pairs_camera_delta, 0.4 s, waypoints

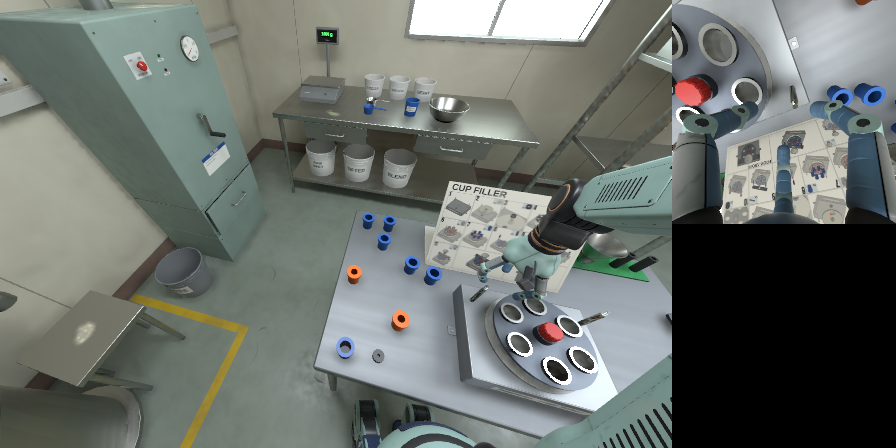R 412 138 552, 1 67 74, -37 -69 63, 67, tips 0 -42 147, 36 21 147, -36 20 147. Base. Camera 706, 0 -66 -75

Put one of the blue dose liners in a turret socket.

position x=-62 y=-35 z=+62 rotation rx=+0.7 ry=-4.1 rz=-3.8 grip=-1 index index_x=+0 index_y=+0 index_z=+0 middle middle_x=+0 middle_y=+0 middle_z=+0 | base forward=+0 left=+0 turn_left=+0.0
